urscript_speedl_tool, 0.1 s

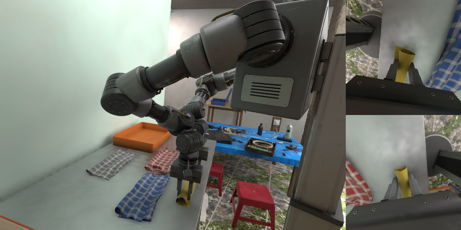R 132 432 786, 0 100 0, 96 0 -29, 28. L 77 433 608, 0 100 1, -96 0 29, 27. Base. Camera 452, 2 21 98, 100 -8 0

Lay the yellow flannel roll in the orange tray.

speedl(in_tool([0.000, 0.000, 0.000, 0.00, 0.00, 0.00]), a=5) # right
rq_move(195) # right
speedl(in_tool([-0.001, 0.003, 0.001, 0.00, 0.00, 0.00]), a=5) # left
rq_move(199) # left
set_base([0.000, 0.000, 0.00])
